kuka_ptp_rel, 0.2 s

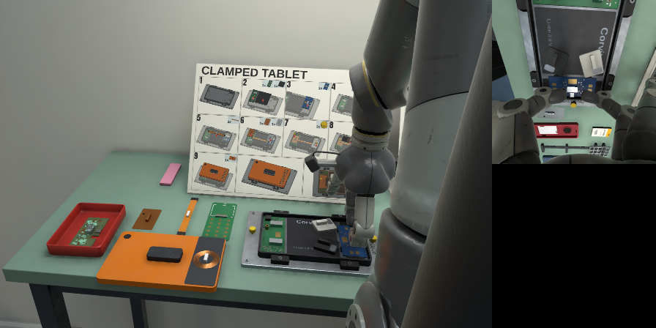R joints 26 9 -3 129 -12 49 -16, 403 -195 35, 0 0 -100, 89 -46 0, 24, tips 0 -25 158, 30 124 158, 0 22 160, -30 123 159. Torso joints 667. Base. Camera -76 219 476, 82 -33 -46, -37 -93 2

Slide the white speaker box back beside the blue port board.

PTP_REL {A1 -1.07, A2 -1.69, A3 -0.18, A4 -1.38, A5 -1.14, A6 3.55, A7 3.81}
GRIP(24.0)
